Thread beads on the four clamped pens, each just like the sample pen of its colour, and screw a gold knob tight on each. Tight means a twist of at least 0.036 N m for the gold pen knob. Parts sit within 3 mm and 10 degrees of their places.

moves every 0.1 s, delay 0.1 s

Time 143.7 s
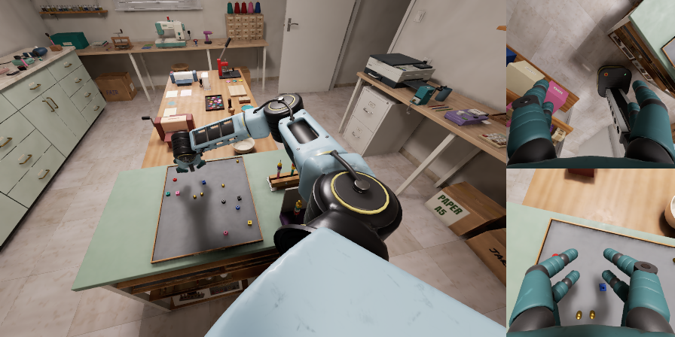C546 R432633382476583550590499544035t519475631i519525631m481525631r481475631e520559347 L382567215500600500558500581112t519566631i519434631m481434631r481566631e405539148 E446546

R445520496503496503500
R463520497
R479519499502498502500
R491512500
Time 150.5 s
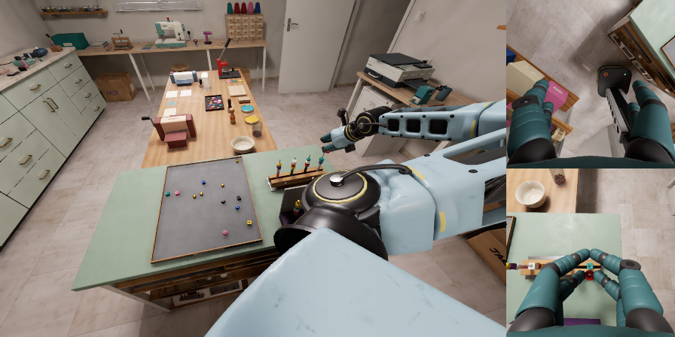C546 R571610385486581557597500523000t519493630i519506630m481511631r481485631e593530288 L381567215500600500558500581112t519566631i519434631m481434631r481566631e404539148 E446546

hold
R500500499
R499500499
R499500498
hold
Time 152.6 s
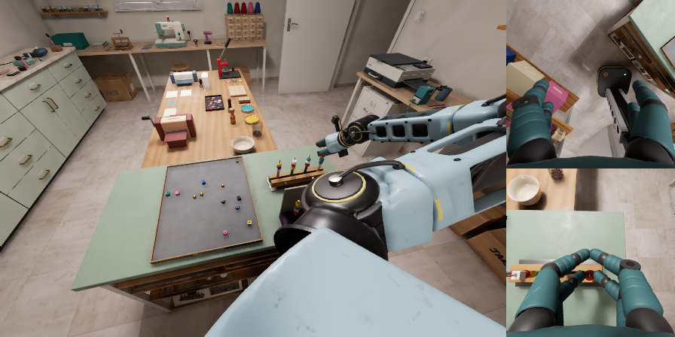C546 R570619389486581557597500524000t519493630i519506630m481511631r481485631e593532296 L381567215500600500558500581112t519566631i519434631m481434631r481566631e404539148 E446546

R500505499
hold
hold
hold
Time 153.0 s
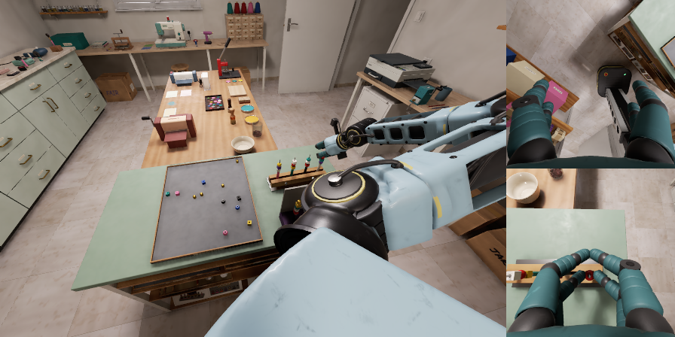C546 R570621389486581557597500524000t519493630i519506630m481511631r481485631e592532297 L381567215500600500558500581112t519566631i519434631m481434631r481566631e404539148 E446546

R501499499t500500499i500498499m500496498r500504498
R501497499t500494500i500506500m500503499r500499499
R501490500t500487501i500515501m500510500r500493500
R500481499t500485501i500517501m500512500r500492500e502497490
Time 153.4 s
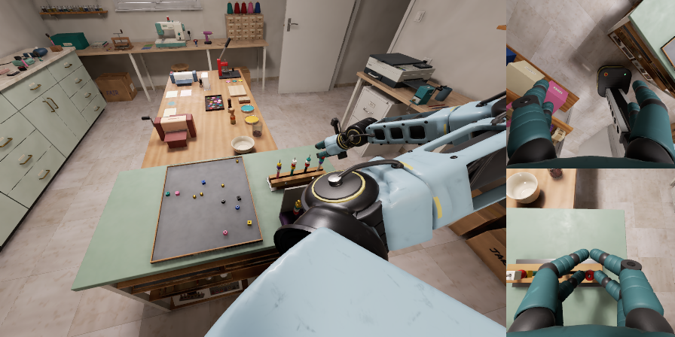C546 R570621389486581557597500523003t519489630i519508630m481513631r481484631e592532297 L381567215500600500558500581112t519566631i519434631m481434631r481566631e404539148 E446546

R498467499e502495484
R492458498500498500500e501493483
R471466497499492500500i500503500m500502500e499494492
R448482495498485499500e497497507
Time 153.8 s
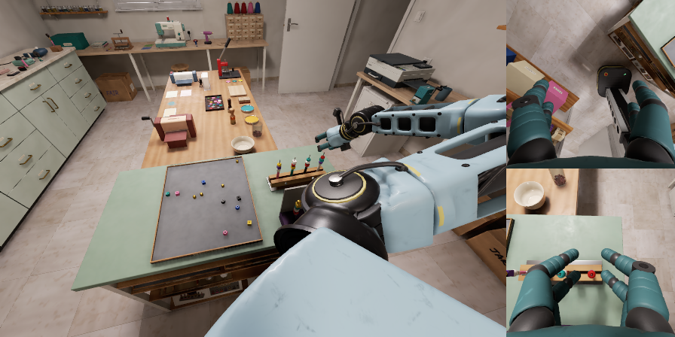C546 R568610389486581556597500525031t519476631i519523631m481524631r481477631e593531292 L381567215500600500558500581112t519566631i519434631m481434631r481566631e404539148 E446546

R430498494497481499500e495500521
R423506493497479499500e494503528
R421509492497478499500
R422510490497478499500
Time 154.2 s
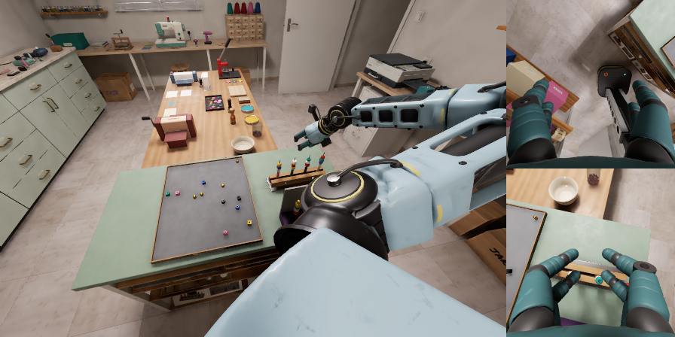C546 R545609387475583549589499545032t519476631i519524631m481524631r481476631e591530297 L381567215500600500558500581112t519566631i519434631m481434631r481566631e404539148 E446546

R422511489498478499500
R422512488498478499500
R422512487498478499500
R423512486498478499500
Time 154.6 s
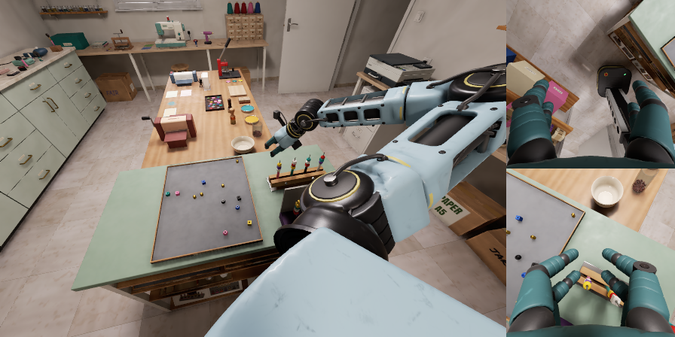C546 R517613384466586539574499567032t519476631i519524631m481524631r481476631e587533312 L382567215500600500558500581112t519566631i519434631m481434631r481566631e404539148 E446546

R423513486498478498500
R423514485498478498500
R423515484498478498500
R424515483498478498500
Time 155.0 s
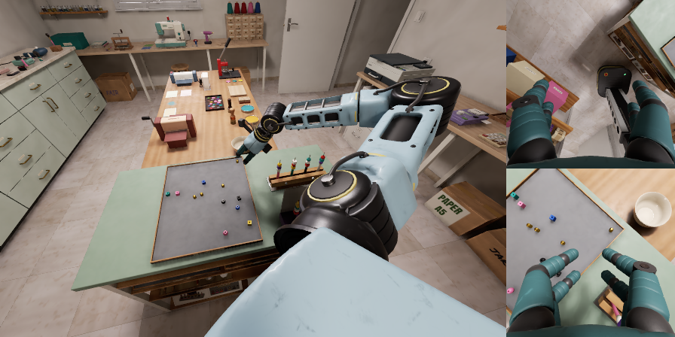C546 R489618379460588526553500585032t519476631i519524631m481524631r481476631e577543328 L382567215500600500558500581112t519566631i519434631m481434631r481566631e404539148 E446546

R424516482499478498500
R424516482500478498500
R424517481500479498500e437543524
R424517481500479497500
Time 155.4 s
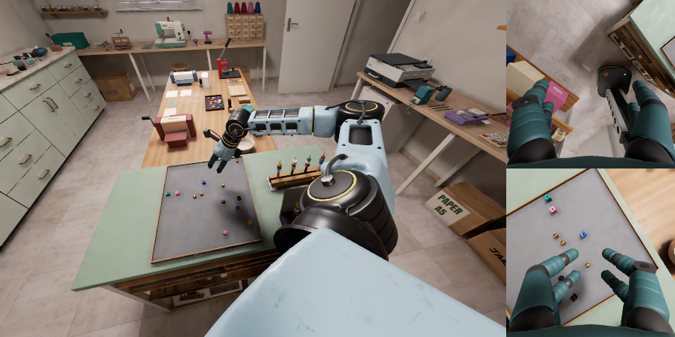C546 R463624372457590512529500596032t519476631i519524631m481524631r481476631e561559341 L382567215500600500558500581112t519566631i519434631m481434631r481566631e405539148 E446546

R424518480500479497500
R425519479500478497500
R425519479501479498500
R427519479501479498500
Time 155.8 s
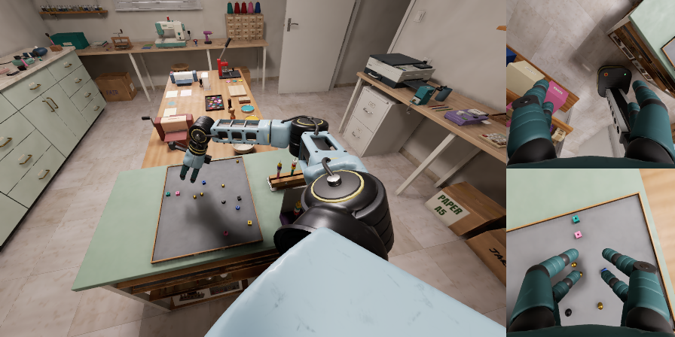C546 R436631365459591500503501600032t519476631i519524631m481524631r481476631e536573346 L382567215500600500558500581112t519566631i519434631m481434631r481566631e405540148 E446546

R433521481502481498500
R444523484502484498500
R461523489502489499500
R478520493502494500500
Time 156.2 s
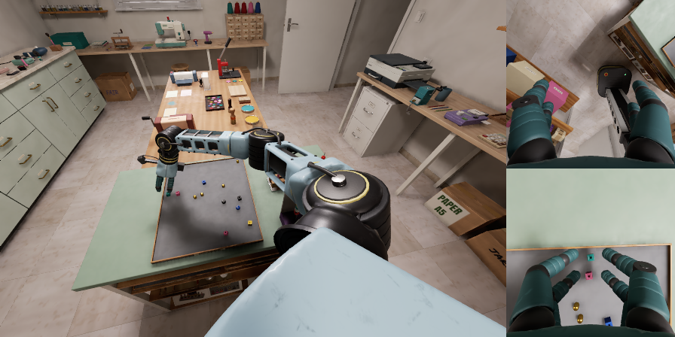C546 R414639359463593491481501598032t519476631i519524631m481524631r481476631e509578340 L382567215500600500558500581112t519566631i519434631m481434631r481566631e405540148 E446546

R491513498
R499507500501499501500
R501502501
hold
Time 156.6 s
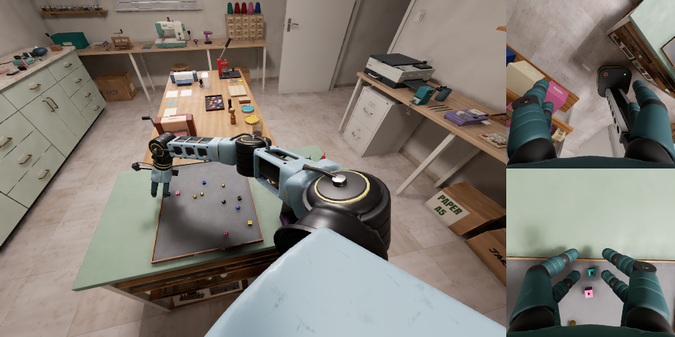C546 R409644358464593491477500597032t519476631i519524631m481524631r481476631e501580336 L382567215500600500558500581112t519566631i519434631m481434631r481566631e405540147 E446546

hold
R501506501500496500500t500505500i500495500m500495500r500505500
R501512501500492500500
R502514500500492500500t500505500i500495500m500495500
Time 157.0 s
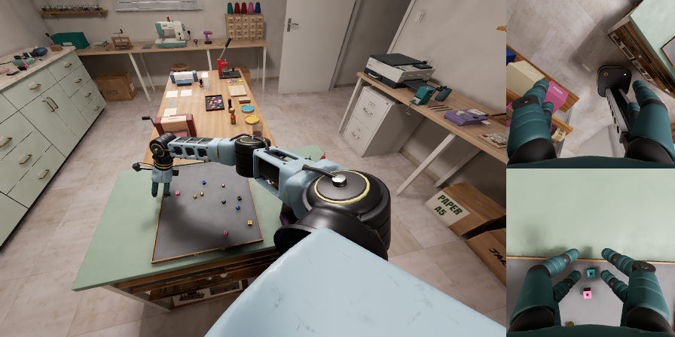C546 R409645358464593490474500597027t519478631i519522631m481522631r481478631e500580336 L382567215500600500558500581112t519566631i519434631m481434631r481566631e405540148 E446546

R501510500t500505500i500495500m500495500r500504500
R502505500t500505500i500495500m500495500r500504500
Rt500505500i500495500m500495500r500504500
R502500499t500505500i500495500m500495500r500504500
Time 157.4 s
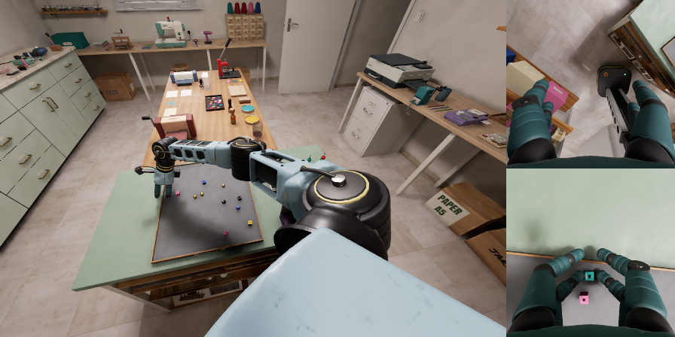C546 R409648358464593488469501595015t519485631i519516631m481516631r481483631e498581334 L382567215500600500558500581112t519566631i519434631m481434631r481566631e405540147 E446546

Rt500505500i500495500m500495500r500504500
Rt500505500i500495500m500495500r500504500
Rt500505500i500495500m500501500r500499500
Rt500505500i500495500m500501500r500499500
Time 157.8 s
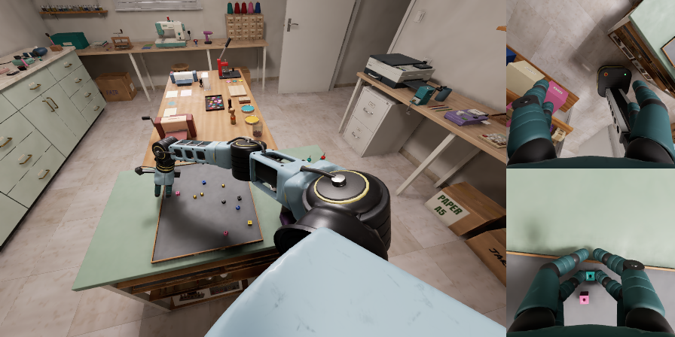C546 R409648358464593488469500595003t519491631i519510631m481513632r481485631e498581334 L382567215500600500558500581112t519566631i519434631m481434631r481566631e405540148 E446546

Rt500504500i500495500
Rt500502499i500496498m500492498r500507498
Rt500505497i500491495m500487495r500513496
Rt500501498i500496497m500493497r500507498
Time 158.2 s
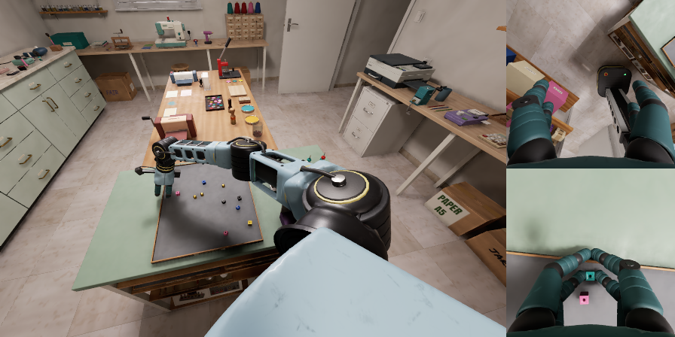C546 R409648358464593488469500595000t519494631i519507631m481512631r481486631e498581334 L382567215500600500558500581112t519566631i519434631m481434631r481566631e405540148 E446546

Rt500501499i500497498m500494498
hold
hold
R502499500
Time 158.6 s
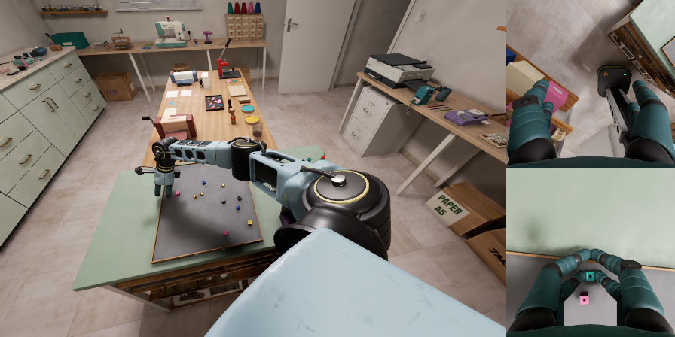C546 R409648358464593488469500595000t519493630i519507630m481512631r481486631e498581334 L382567215500600500558500581112t519566631i519434631m481434631r481566631e405540148 E446546

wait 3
R502491499
R504482499500501500500
R515472501500506500500
R531467504500512500500
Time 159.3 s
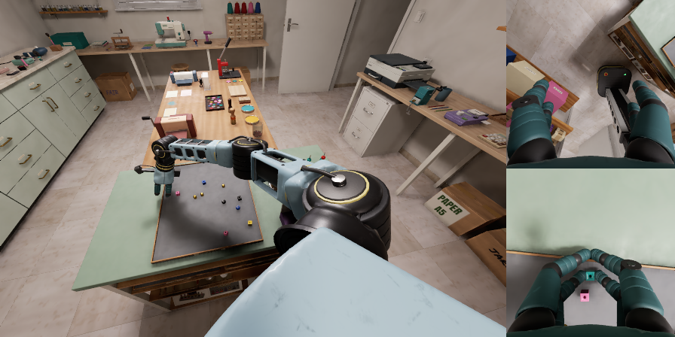C546 R410646358464593488469500595000t519493630i519507630m481512631r481486631e499580335 L382567215500600500558500581112t519566631i519434631m481434631r481566631e405540148 E446546

R552469507500520500500
R568473509500526500500
R577477509499530500500
R579478510499531500500
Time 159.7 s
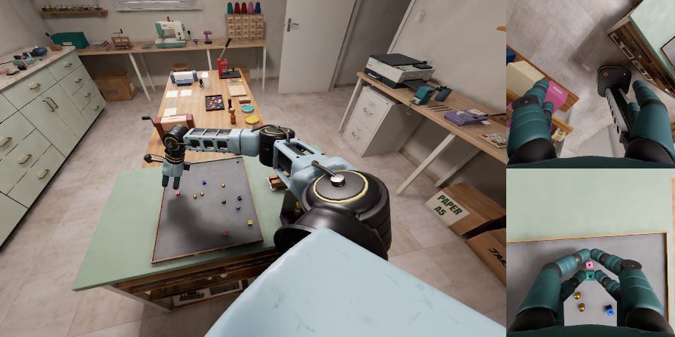C546 R424636361462593497490499599000t519493630i519507630m481512631r481486631e519577344 L382567215500600500558500581112t519566631i519434631m481434631r481566631e405540147 E446546

R579479510499531500500
R579479510499531499500
R579479510498532499500
R578479510498532499500
